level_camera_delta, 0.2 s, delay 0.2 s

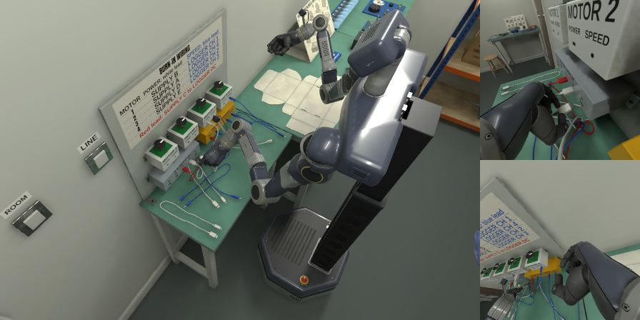R 167 844 1192, -54 48 -69, -67 26 70, 6, tips 17 32 106, 18 63 108, 6 43 74, -10 40 66, -21 39 60. L -131 1137 820, -43 88 21, 52 5 85, 5, tips 19 -32 106, 18 -60 107, 7 -45 63, -10 -43 55, -22 -42 50. Base. Camera 1216, 2 81 59, 100 -2 0

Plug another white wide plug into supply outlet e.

R500500500500500500501t500500500i500500501m500500500r500500500l500500500 L498500502499502499495t500494497i501507496m500501500r500500500l500500500 B500500500
